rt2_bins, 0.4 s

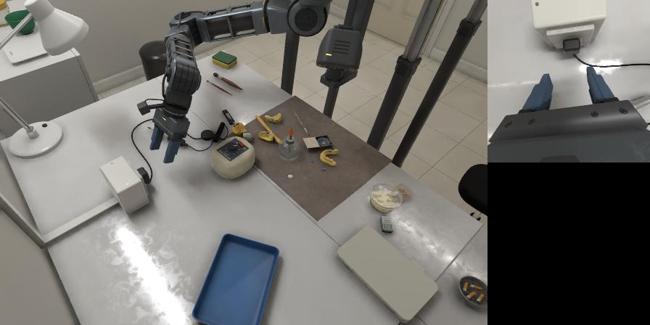R 868 8 112, 49 3 -87, 7 -100 1, 60. Camera 1088 649 782, -42 -52 -75, -78 63 0

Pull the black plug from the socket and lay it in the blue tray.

0 142 124 117 129 125 119 94
